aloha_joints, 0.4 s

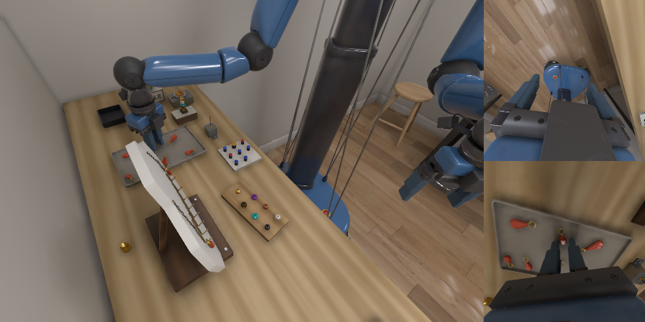R joints 60 15 79 0 -95 -130, 305 -600 26, 0 1 -100, -94 35 1, 19. L joints -18 7 106 0 -114 18, 451 96 121, 0 0 -100, 0 -100 0, 94. Torso joints 802. Base. Camera 773 -291 509, -67 -6 -74, -13 99 4
[-0.311, 0.131, 1.855, 0.000, -1.985, 0.311, 1.00, 1.042, 0.255, 1.387, 0.000, -1.651, -2.260, 0.21, 0.802, 0.000, 0.000, 0.000]

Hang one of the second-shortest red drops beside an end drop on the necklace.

[-0.312, 0.131, 1.854, 0.000, -1.986, 0.312, 1.00, 1.042, 0.258, 1.357, 0.000, -1.622, -2.260, 0.21, 0.802, 0.000, 0.000, 0.000]
